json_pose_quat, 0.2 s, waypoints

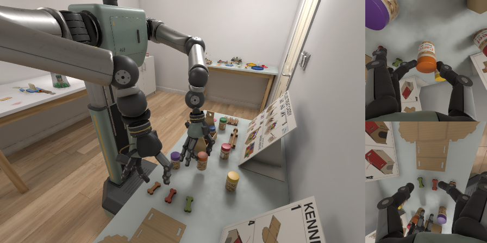R 523 -397 171, 32 -12 -94, -95 -10 -31, 52, tips 0 -36 145, 23 103 129, 0 34 146, -23 103 129. L 588 -162 101, 27 -19 -94, 61 79 2, 38, tips 0 29 144, 23 -85 142, 0 -26 146, -23 -81 144. Base. Camera 732 -660 566, -37 78 -51, 90 44 2
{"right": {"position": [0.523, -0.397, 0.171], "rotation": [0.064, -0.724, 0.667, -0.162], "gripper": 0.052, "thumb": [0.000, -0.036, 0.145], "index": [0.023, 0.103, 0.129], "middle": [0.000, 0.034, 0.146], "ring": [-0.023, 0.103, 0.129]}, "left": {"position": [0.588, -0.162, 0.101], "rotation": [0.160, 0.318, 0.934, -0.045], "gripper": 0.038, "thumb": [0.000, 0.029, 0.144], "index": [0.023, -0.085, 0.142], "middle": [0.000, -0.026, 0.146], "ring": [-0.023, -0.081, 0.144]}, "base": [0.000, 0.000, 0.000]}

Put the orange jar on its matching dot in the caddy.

{"right": {"gripper": 0.053, "index": [0.023, 0.102, 0.130], "ring": [-0.023, 0.102, 0.130]}, "left": {"position": [0.592, -0.133, 0.145], "rotation": [0.130, 0.399, 0.906, -0.053], "gripper": 0.022, "thumb": [0.000, 0.019, 0.142], "index": [0.023, -0.084, 0.143], "middle": [0.000, -0.011, 0.142], "ring": [-0.023, -0.079, 0.145]}, "base": [0.000, 0.000, -0.001]}
